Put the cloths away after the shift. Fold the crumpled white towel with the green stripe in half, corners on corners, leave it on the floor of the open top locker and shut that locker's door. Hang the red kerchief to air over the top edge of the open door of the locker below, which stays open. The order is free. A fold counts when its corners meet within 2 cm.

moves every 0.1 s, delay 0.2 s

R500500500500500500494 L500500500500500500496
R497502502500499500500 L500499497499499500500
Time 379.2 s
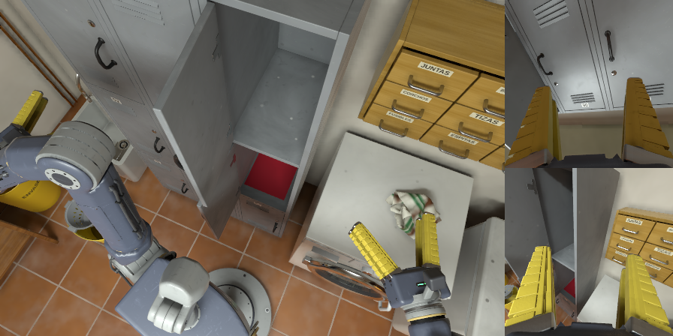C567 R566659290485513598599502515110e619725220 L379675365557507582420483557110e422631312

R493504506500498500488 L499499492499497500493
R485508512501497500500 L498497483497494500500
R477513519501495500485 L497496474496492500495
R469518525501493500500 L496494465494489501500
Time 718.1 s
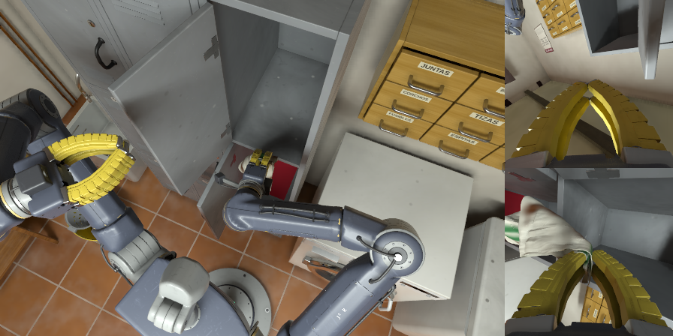C567 R507719354524546586513411544001e574677280 L449616308588496547454483587000e371660352

hold
hold
hold
hold
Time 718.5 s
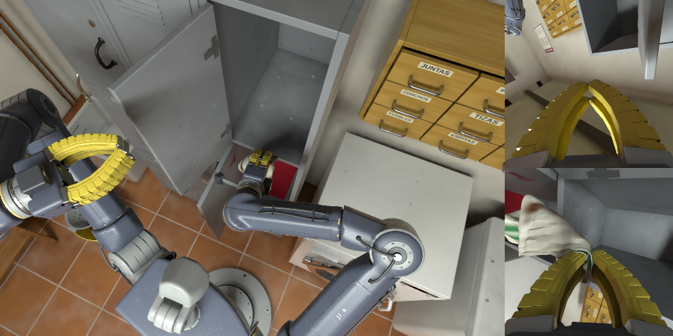C567 R507719354524546586513411544001e574677280 L449616308588496547454483587000e371660352

hold
hold
hold
hold
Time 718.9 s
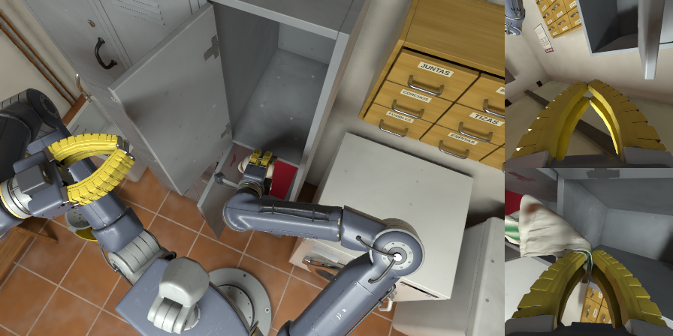C567 R507719354524546586513411544001e574677280 L449616308588496547454483587000e371660352

hold
hold
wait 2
R501501502
R503503503
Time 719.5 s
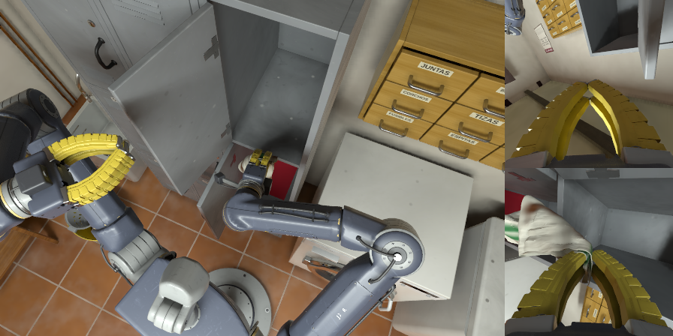C567 R507719354524546586513411544001e574677280 L449616308588496547454483587000e371660352

R505505506501500500500
R507506508
R510508511501500499500
R512510513502499499500e506505498
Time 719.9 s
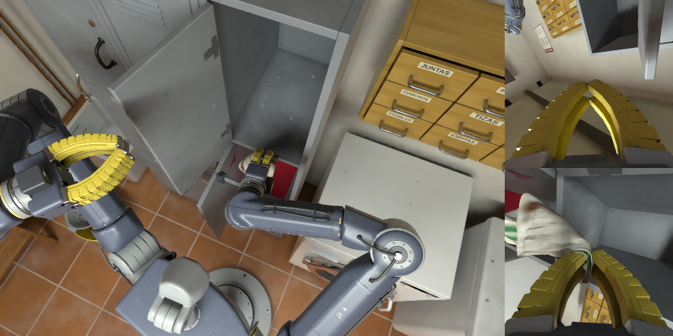C567 R509721357524545586513411543001e575679281 L449616308588496547454483587000e371660352

R512511515e504501497
R512509516502500500500e503503499
R511508517501501499500
R511506518501501499500
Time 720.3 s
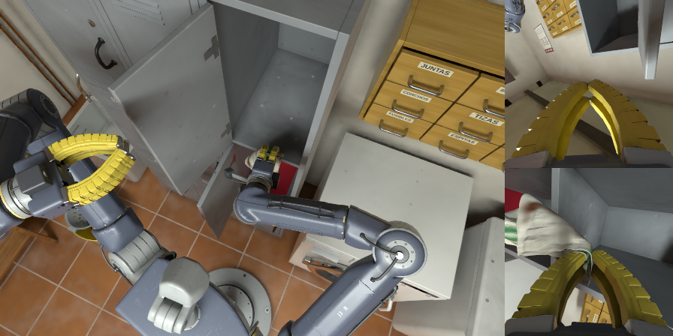C567 R514725363524543587512410541001e577680280 L449616308588496547454483587000e371660352

R509503519502502499500
R508502520502502500500e496501505
R508502521502503500500e492495504
R508500521502503500500e492496505
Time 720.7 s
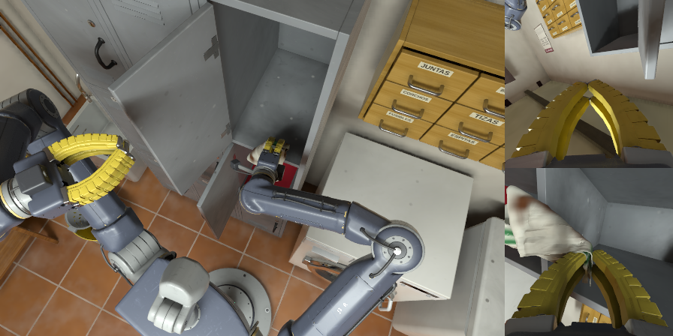C567 R518727371527541587512409539001e577683283 L449616308588496547454483587000e371660352

R508500521502503499500e493500507
R508500522501503499500e491498506
R508500522502503499500e489494505
R507500521502503500500e489496506
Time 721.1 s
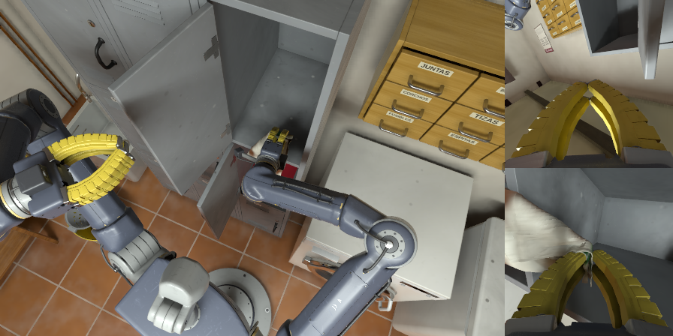C567 R522728380531539587513408536001e574682285 L449616308588496547454483587000e371660352

R507501521502503500500e489496506
R508502521501503500500e487495507
R507502521501503499500e487497508
R508502521502504499500e485497509
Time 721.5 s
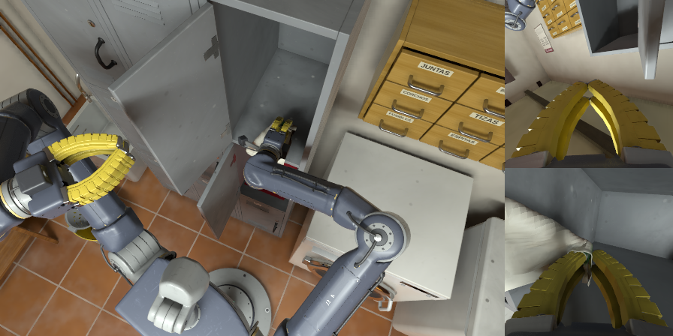C567 R525728389535536586514407534001e569680288 L449616308588496547454483587000e371660352

R508503521502504499500e483496509
R508503521501504499500e484498510
R508504520501505500500e483499510
R509505521501505500500e482499510
